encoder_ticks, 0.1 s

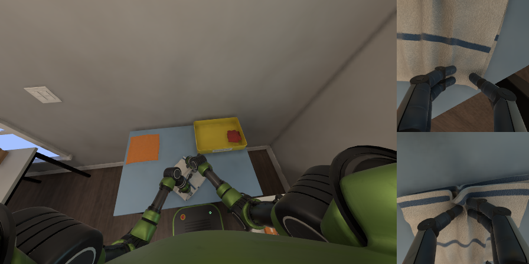R joints -29 -2 77 15 -37 157, 435 -9 802, -1 -1 -100, -73 -68 1, 5, tips 0 -8 144, 12 14 146, -12 15 146. L joints -26 -14 93 36 -93 69, 285 54 828, 2 2 -100, -70 -71 -2, 23, tips 0 20 144, 12 -20 146, -12 -20 146. Torso joints 785. Base. Head -8 56. Camera 102 -10 1779, 55 -8 -83, -14 -99 0
1723,2028,2921,2216,1622,3831,5,0,-8,144,12,14,146,-12,15,146,1756,1893,3105,2461,989,2828,23,0,20,144,12,-20,146,-12,-20,146,785,0,0,2048,1958,2686

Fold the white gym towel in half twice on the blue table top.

1723,2028,2918,2218,1624,3828,0,0,2,140,12,7,143,-12,5,143,1735,1896,3083,2468,1017,2833,13,0,12,143,12,-14,145,-12,-14,145,785,0,0,2048,1957,2685
